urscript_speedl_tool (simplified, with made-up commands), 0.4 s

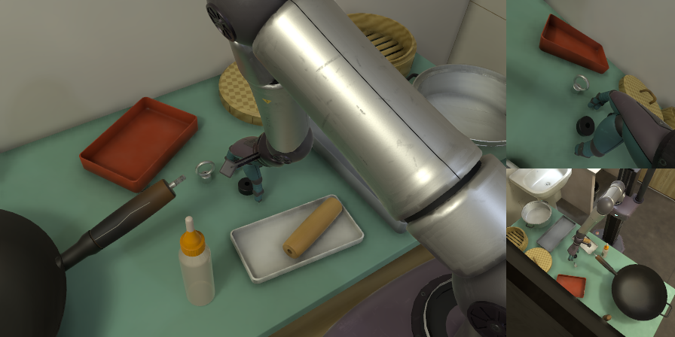R -11 744 643, 0 100 0, -54 0 84, 78, tips 15 1 125, 24 91 126, 6 96 125, -10 40 60, -22 40 54. Base. Camera 1620, 0 74 67, 100 -1 0

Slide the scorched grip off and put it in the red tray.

speedl(in_tool([0.040, -0.027, -0.169, 0.01, -0.24, 0.01]), a=5)
rq_move(56)
set_thumb([0.000, 0.002, -0.001])
set_index([0.000, 0.000, 0.000])
set_middle([0.000, -0.017, 0.003])
set_ring([0.000, -0.001, 0.004])
set_little([0.000, -0.002, 0.007])
set_base([0.000, 0.000, 0.000])
